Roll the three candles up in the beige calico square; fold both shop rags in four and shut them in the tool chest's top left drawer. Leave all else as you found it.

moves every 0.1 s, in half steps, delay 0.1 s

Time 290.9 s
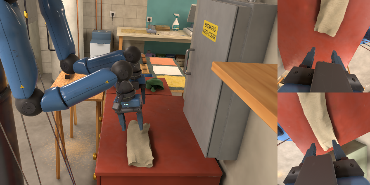C524 R501631457523597501596478484057e414601440 L504633518515599501401515495058e422598539

R483472491509526483500 L500480580501500492500
R485472493509526483505 L500484576501498492505
R487476493509522485500 L502486568502498494500
R490482495507516487500 L502488552502500496500
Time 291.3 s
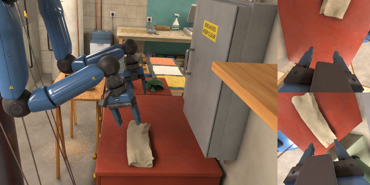C524 R497624455537593502586466462068e403601438 L504628537522598501403522494069e417599545

R494488496503512492500 L501492534502500496500
R498492498502506496500 L499496518
hold
hold
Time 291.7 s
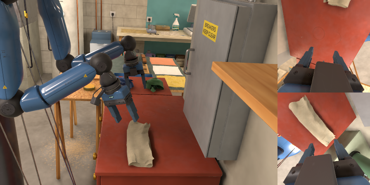C524 R496621455542591502581463455068e400601437 L504627544524597502403524494069e416599546

L502500500
hold
R498500500 B500502500
B500508500
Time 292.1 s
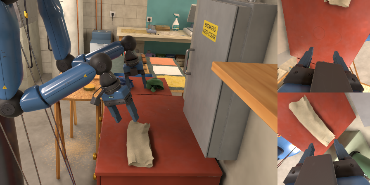C524 R496621455542591502581463455068e400601437 L505627544524597502403524494069e416599546

B499516500
B499525501
B499533501
B499540501
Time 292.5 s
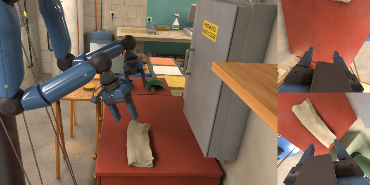C524 R495622462542591503581463455068e399601448 L504627552524597503403524494069e416599556

B498545501
B498549501
B498552500
B498554500
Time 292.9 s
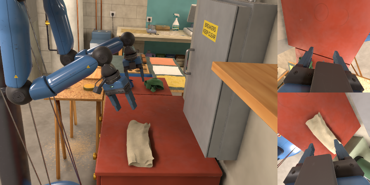C524 R494622481542591502581463455068e398601463 L502627571524597502403524494069e414599572

B498554501
B498553502
B498552501
B499549501
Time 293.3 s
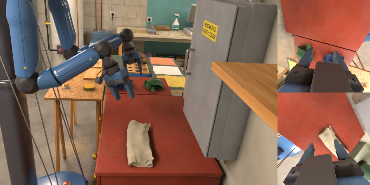C524 R491621505542591502582463455068e396601487 L500627595524597502403524493069e412599596

B499544501
B499538501
B499531500
B499524500
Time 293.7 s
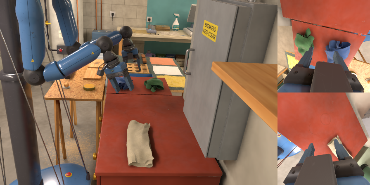C524 R490621526542591502582463456068e394601507 L498627616524597502403524493069e410599616

L500498494 B499516500
B499507500
hold
hold
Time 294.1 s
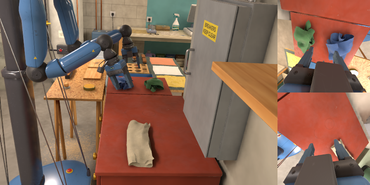C524 R489621534542591502582463456068e393601515 L497627623524597502403524493069e409599623

hold
hold
hold
R499498514498498500500 L499500508 B500500500
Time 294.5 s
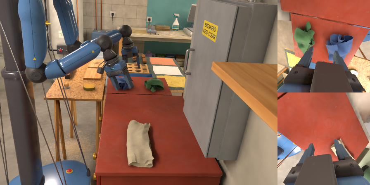C524 R489622532542591503582463455068e393601514 L497627622524597502403524493069e409599623

R500500526498496502500 L497498510
R501502542498492506500 L493498513
R500502558497488508496 L491496519500500500496
R501502576495484508500 L490496527
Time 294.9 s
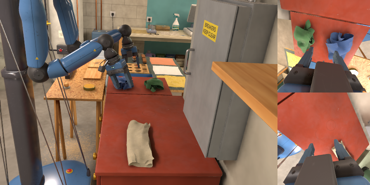C524 R489622540540592503585465460068e398601515 L496627624524597502403524493069e408600623

R500504588495482510493 L490498531500502500493
R499504592495482510500 L488498533
R501502592495482510497 L486496533
R500502590495482510500 L488496531500500500497
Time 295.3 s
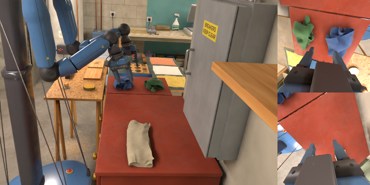C524 R489623556533594503591469471061e406601519 L494626630524597502403524494061e406600624

R500502588495482510497 L488496529500500500494
R500502588495480510500 L488494529
R500502588495480510497 L488494531500500500497
R500502590495482510500 L488496533
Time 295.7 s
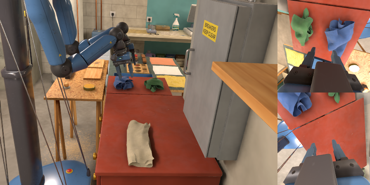C524 R489623576525597503596475486055e417598530 L491625637524597501403524494056e405600625

R500502588495482510500 L488498531
R500502580497484510500 L490498527500502500500
R499500568497486508500 L492496523
R499500546498490506500 L493496517
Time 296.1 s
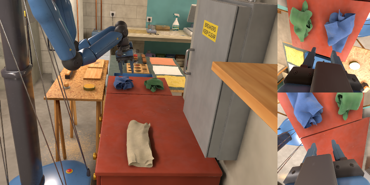C524 R489624595517599501599483500052e425593542 L489625644524597501403524495053e404600626

R500500526500494504497 L495498510500500500497
R499500512
R500498504
hold
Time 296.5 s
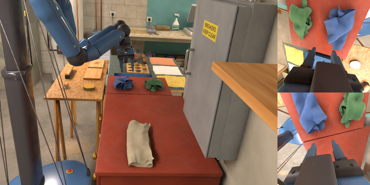C524 R489624603514599501599486505052e429590547 L488624646524597501403524495051e404600626

hold
hold
hold
R500502502500496500500 L500500502
R500504504498490498503 L498500504
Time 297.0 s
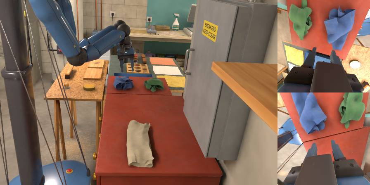C524 R490624603514599501599486506049e429590547 L488624646524597501403524495050e404600626

R503506510498484498500 L497502508
R503508514498478498500 L497502510
R505510518498470498500 L497504512
R505512520498466498504 L495504514
